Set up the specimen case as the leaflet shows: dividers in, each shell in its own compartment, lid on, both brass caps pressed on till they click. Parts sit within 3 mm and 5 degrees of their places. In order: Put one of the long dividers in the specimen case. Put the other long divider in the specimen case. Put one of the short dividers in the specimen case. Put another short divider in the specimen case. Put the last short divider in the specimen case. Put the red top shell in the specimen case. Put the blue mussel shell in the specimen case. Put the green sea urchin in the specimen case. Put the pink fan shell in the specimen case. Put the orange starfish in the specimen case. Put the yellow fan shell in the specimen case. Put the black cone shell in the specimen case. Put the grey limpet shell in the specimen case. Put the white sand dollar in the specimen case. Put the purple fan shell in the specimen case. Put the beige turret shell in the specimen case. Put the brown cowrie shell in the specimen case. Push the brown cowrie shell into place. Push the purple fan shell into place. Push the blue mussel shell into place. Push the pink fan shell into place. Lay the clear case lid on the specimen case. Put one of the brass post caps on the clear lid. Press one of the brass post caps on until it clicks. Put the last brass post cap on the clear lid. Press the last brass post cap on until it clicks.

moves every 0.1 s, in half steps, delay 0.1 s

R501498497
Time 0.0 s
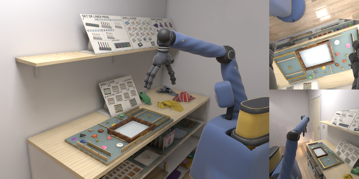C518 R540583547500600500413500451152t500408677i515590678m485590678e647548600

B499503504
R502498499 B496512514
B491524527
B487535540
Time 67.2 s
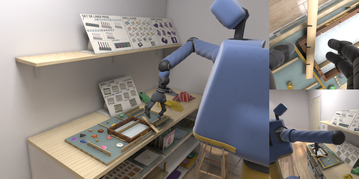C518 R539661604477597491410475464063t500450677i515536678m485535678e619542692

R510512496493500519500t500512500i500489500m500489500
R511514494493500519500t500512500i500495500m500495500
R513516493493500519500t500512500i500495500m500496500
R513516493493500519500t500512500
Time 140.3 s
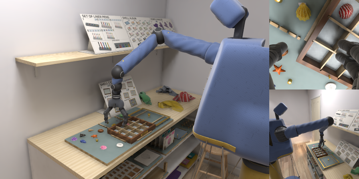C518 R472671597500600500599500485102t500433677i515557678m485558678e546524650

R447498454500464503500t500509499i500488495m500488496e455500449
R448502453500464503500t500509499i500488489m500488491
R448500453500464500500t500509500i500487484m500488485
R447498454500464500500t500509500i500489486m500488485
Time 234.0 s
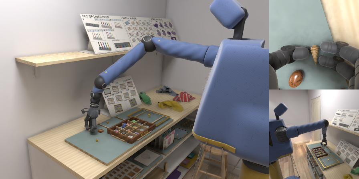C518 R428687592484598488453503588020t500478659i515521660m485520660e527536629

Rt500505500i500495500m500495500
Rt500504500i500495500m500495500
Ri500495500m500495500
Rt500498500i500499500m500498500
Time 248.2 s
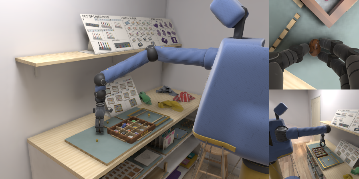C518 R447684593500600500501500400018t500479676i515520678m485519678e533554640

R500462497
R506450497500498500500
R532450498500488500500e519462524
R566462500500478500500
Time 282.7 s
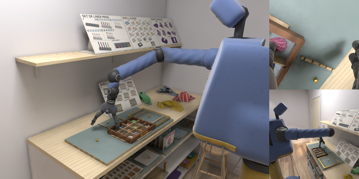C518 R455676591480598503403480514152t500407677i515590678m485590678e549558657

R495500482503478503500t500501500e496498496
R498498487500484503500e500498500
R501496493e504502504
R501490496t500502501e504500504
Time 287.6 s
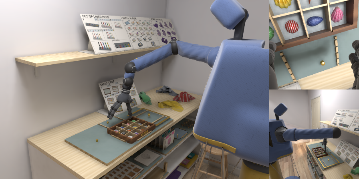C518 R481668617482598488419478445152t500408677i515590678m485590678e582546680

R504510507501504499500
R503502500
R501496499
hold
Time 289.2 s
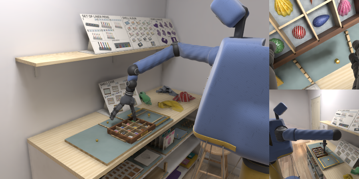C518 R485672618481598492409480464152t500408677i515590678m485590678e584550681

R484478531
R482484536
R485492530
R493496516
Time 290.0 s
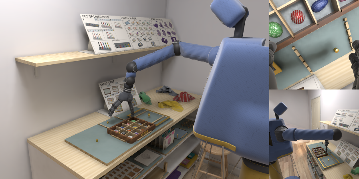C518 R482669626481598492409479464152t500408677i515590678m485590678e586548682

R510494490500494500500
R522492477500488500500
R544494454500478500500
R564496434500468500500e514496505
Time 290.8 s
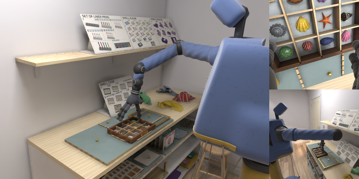C518 R500668607483598487425479437152t500408677i515590678m485590678e591547684

R551506447499474499500e501506499
R528508468499484499500
R514508486
hold
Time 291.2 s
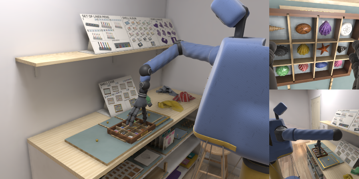C518 R511670596486598484439479423152t500408677i515590678m485590678e590548684

hold
hold
R511498494
R525500491
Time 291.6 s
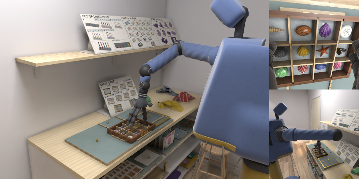C518 R512669596487598484440479423152t500408677i515590678m485590678e590548684

R535506489
R538514489
R524520492
R508520494
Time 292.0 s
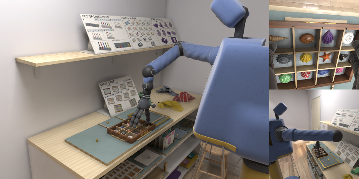C518 R518671594487598484440479423152t500408677i515590678m485590678e593550685

R497514494
R496506490
R497500492
R498496493
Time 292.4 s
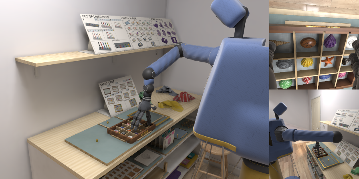C518 R518674594487598484440480423152t500407676i515590678m485590678e592552685

R499488496497500500500
R497482497
R484476502e504486501
R470474505e494482497
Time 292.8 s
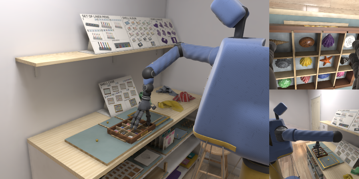C518 R518673593488598484439479423152t500408677i515590678m485590678e592551685

R466482503e490490496
R470494505e489496495
R482496502e496496499
Re500500500
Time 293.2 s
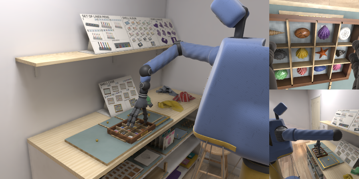C518 R512669595488598483440479423152t500408677i515590678m485590678e589548684

hold
hold
R514498497
R527496495
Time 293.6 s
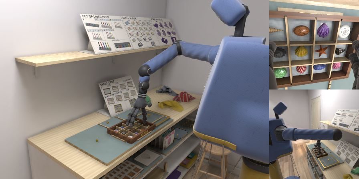C518 R511669595488598483439479423152t500408677i515590678m485590678e589547683

R538502495
R541512492
R528518494
R510520496
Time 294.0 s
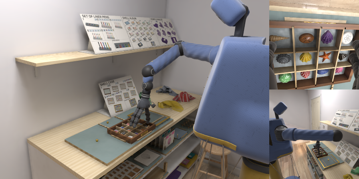C518 R518671594487598483439479423152t500408677i515590678m485590678e593549685

R497516494
R494508492
R498498493
R500494494
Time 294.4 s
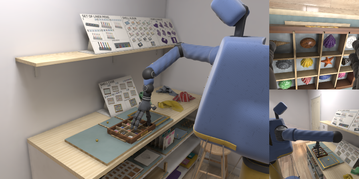C518 R518674594488598484439479423152t500407676i515590678m485590678e592551685

R500488497
R497480497
R483476500
R469476503
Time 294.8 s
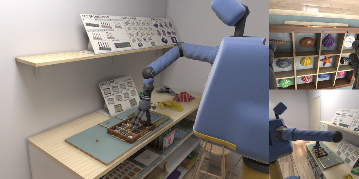C518 R518672593487598483439479423152t500408677i515590678m485590678e593550685

R465484505
R472492503
R484496502
hold
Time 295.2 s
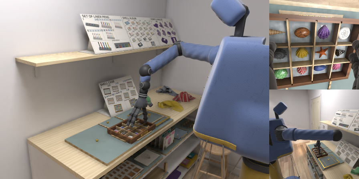C518 R511669595488598483440479423152t500408677i515590678m485590678e590549684

hold
hold
R503488503501496501500t500504500i500496500m500495500
R507478513503488500500t500512500i500488500m500488500
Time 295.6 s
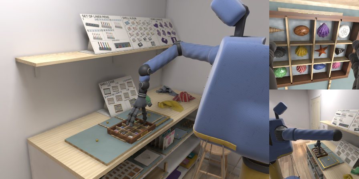C518 R511669595487598483440479423152t500408677i515590678m485590678e589549684

R513482532504474499500m500488500
R519492552506460497500t500510499i500490499m500489499
R524498562506454497500t500508499i500490499m500489499
R525498563506454497500t500507500i500489500m500488500e528476508
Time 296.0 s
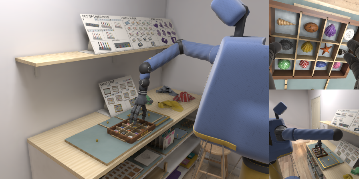C518 R514666602491598484455481413134t500420677i515578679m485577678e594545685

R524496562508454497500t500506500i500489500m500487500e526476508
R524496559508452497500t500507500i500488500m500487500e520480505
R524498559507454498500t500507500i500489500m500487500e524482507
R524496562508454500500t500508500i500488500m500487500
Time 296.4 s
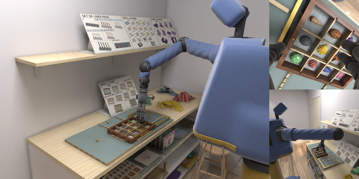C518 R519666616498599486488486402111t500429677i515564678m485562678e600541687

R527500562508454500500t500508500i500488500m500487500
R525496560508454500500t500509500i500488500m500488500
R525496560507454501500t500510500i500488500m500488500
R525498560507454501500t500510500i500488500m500488500e534484508
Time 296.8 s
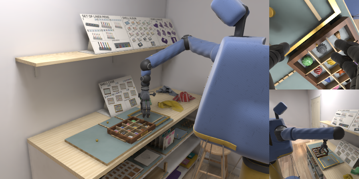C518 R524666630502600491523490403087t500439677i515550678m485546678e606537689

R525496560509454503500t500510500i500488500m500488500
R525496560509452503500t500511500i500488500m500488500
R525496560509452503500t500512500i500488500m500490500
R525500558507456504500t500512500i500495500m500496500
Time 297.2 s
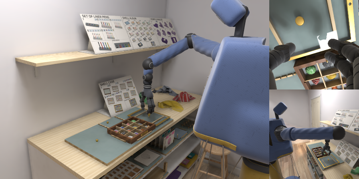C518 R530666644502600496555495417061t500451677i515536678m485533678e614534691

R522510549506462503500t500512500i500495500m500497500e537500508
R518520539504470501500t500512500i500496500e523506505
R510524521503484503500t500502500i500497500m500498500e511512503
R503524506501494501500t500506498i500492498m500493499
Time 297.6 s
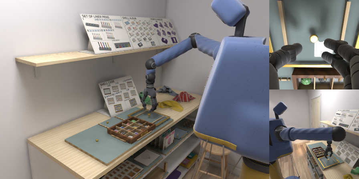C518 R534669655501600499577499436040t500465677i515529678m485527678e622533692

R501514499t500502500i500499500m500501500
Rt500509498i500495499m500496499
Rt500501501i500503501m500503501
Rt500503500i500499500m500498500
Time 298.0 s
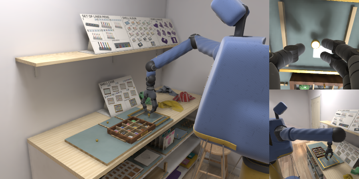C518 R535672656500600500579499438031t500470676i515524678m485525677e622535692

Rt500499501i500503501m500503501
Ri500502500
hold
Rm500501500
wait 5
R501506496e503514500
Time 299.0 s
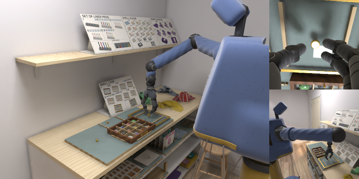C518 R535672656500600500579500438032t500472676i515526678m485526678e622535693

R501516496e500522500
R501524496
R499522499
R500522497
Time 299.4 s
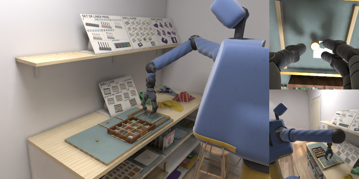C518 R535676656500600500578500438032t500472676i515526678m485526678e622538692

R500512497e507526504
R501504496
hold
R500498497
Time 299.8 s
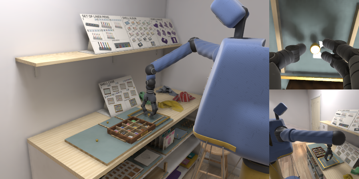C518 R535679656500600500579500438032t500472676i515526678m485526678e622541693

hold
Rt500504500i500496500m500496500
Rt500505500m500495500
Ri500496500m500495500
Rt500505500i500495500m500495500
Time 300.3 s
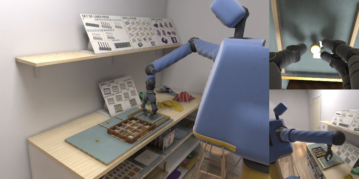C518 R535680656500600500579500438027t500475676i515524678m485524678e621542693

Rt500505500m500495500
Ri500495500m500495500
Rt500505500i500495500m500495500
Rt500505500i500495500m500495500
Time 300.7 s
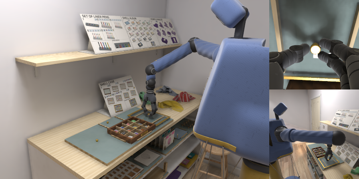C518 R535679656500600500579500438016t500480676i515519678m485518678e621542693

Rt500499500i500495500m500495500
Rt500499500i500501500m500495500
Rt500504499i500497499m500498499
Rt500511497i500494498m500496498
Rt500515494i500489496m500492496
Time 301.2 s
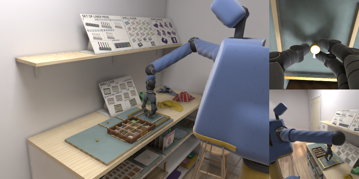C518 R535679656500600500579500438012t500481677i515517678m485513679e621541693

Rt500512495i500491497m500493497
Rt500511496
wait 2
R501490496
R501480496
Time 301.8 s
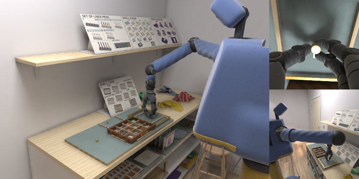C518 R535679656500600500578500438009t500484677i515517678m485513678e621541693

R500460497i500489496
R497446494500502500500t500512495i500488495m500492497
R485446475500518500500t500513494i500487495m500491497
R475458451500534500500t500514494i500486495e466486492
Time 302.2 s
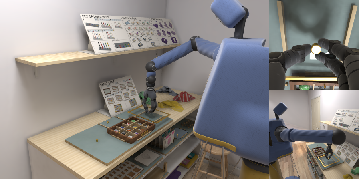C518 R534672655500600500577500436008t500484677i515517678m485513678e623539693

R463476434500548500500e445494488
R459490427500556500500e433506486
R458494423500558500500e433512486
R459494424499558499500e435514484
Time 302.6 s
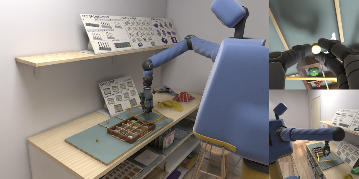C518 R526668642500600500549500413008t500484676i515517679m485512678e613537691

R460496423497558500500e435514481
R459494422499558501500e430514477
R459494422500558500500e427514475
R458496423499560499500t500514494i500485494e427516472
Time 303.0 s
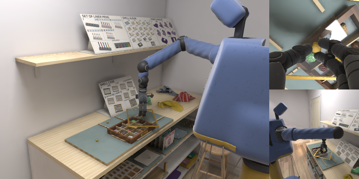C518 R517668626500600500507500400006t500485676i515517679m485510677e597539686

R458498423499560501500e433516472
R460496423499558501500
R460494423499556501500
R460494429500554500500
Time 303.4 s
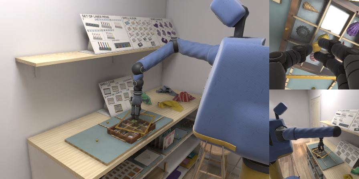C518 R508668610500600500464500407005t500486676i515517679m485510677e581542679

R471494444500544500500e453510474
R479494461499530501500e468490478
R491496480499514501500i500484493e486488489
Ri500488495m500498499
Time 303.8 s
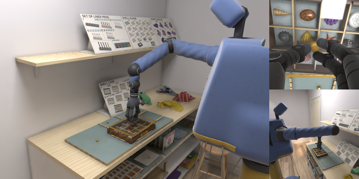C518 R503668600500600501439501421005t500482677i515513678m485506676e570543673

Ri500490496m500501501
R496498490
hold
R494494489499500504500i500492497m500496498
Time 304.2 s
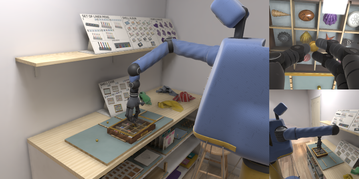C518 R503668600500600500438500421006t500481678i515512677m485506676e569542672

R491494486502498507500t500519492i500493497
R488498486503498511500i500494497
R486500483503498514500i500494497
R490500485500498511500
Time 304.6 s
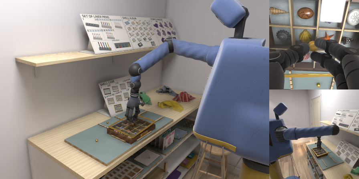C518 R502668600495600502439499421004t500479678i515509676m485503674e569542673

hold
hold
hold
hold
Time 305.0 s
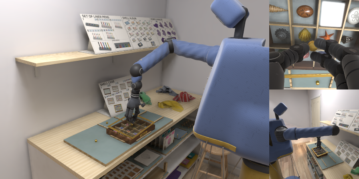C518 R501668599492600503439497421004t500479678i515509676m485503674e570543673

hold
R494498492497500497500
R491502492497500492500
R491504492496500490500
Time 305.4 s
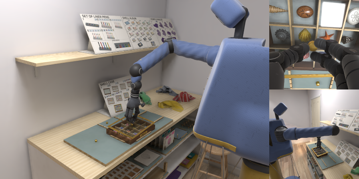C518 R501668599494600502439498421004t500479678i515509676m485503674e570543673

R490504490494500489500
hold
hold
hold
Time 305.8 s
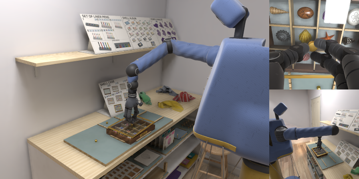C518 R500669599501600500438500421004t500479678i515509676m485503674e567543671

R496498490500500497500
R494496492500500494500
R494498492500500494500e484488488
R496498490500500497500e484478485
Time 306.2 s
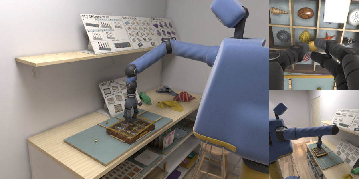C518 R500669599504600500438502422004t500479678i515509676m485503674e565543670

R496500490e488480489
R497502492e494486494
Re497492497
hold
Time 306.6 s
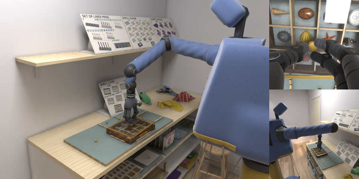C518 R500669599505600501438504422004t500479678i515509676m485503674e563538668

hold
hold
R497502492500498500500t500516495i500496499
R500500492501496501500t500505499i500499500
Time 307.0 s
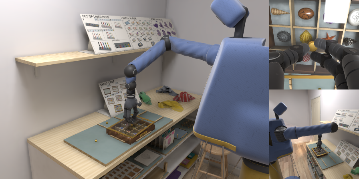C518 R500669599505600501438504422004t500479678i515509676m485503674e563537668

R501500493503494503500t500499500i500501500m500501500
R503498494503494503500t500498499i500502500m500502500
R506496494503494503500t500497499i500504500m500504500
Rt500497499i500505500m500505500
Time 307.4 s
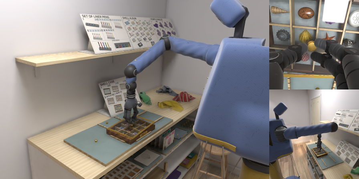C518 R500669598504600503440505420009t500475678i515510676m485504674e562537667

R506496500501496501500t500496498i500510501m500515502
Rt500497499i500510502m500516503
Rt500501499i500508502m500514503
Rt500503500i500505501m500508502
